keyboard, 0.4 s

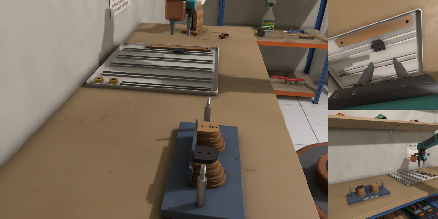R 64 310 1183, 0 100 -1, 98 0 -21, 52. Camera 1213, 0 48 87, 100 -1 0

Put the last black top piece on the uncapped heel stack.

> a1 f29 w13 q1
